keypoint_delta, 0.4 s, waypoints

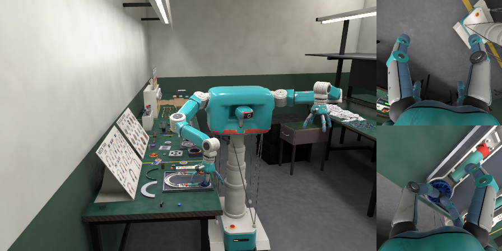R 74 687 1193, -14 99 -2, -5 1 100, 8, tips 0 -10 110, 65 0 121, 0 12 111, -92 0 111. L 716 444 1373, 0 100 0, -100 0 -4, 126, tips 0 73 123, 73 0 123, 0 -73 123, -73 0 123. Base. Camera 1516, -1 30 96, 100 2 0

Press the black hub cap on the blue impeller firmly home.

R510502500476496508476495493t500509492i492500503m500485488r500500500 L499500499500500500500500500t500500500 B500500500
